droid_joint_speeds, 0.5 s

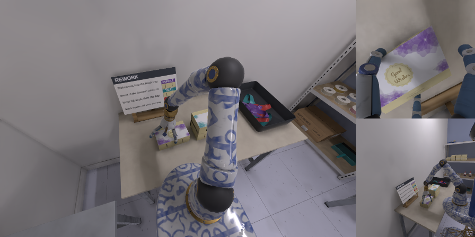R joints 26 38 36 118 -21 31 -11, 455 70 70, -2 18 -98, 84 54 8, 142, tips 0 -76 149, 83 48 138, -66 44 145. Torso joints 557. Base. Camera 12 129 775, 60 -18 -78, -29 -96 0

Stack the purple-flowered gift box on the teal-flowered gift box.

[0.12, -0.17, 0.15, -0.01, 0.13, 0.18, -0.08, 0.04, 0.000, 0.000, 0.000, 0.000, 0.000, 0.000, 0.000, 0.000, 0.000, 0.000, 0.000, 0.000, 0.000]
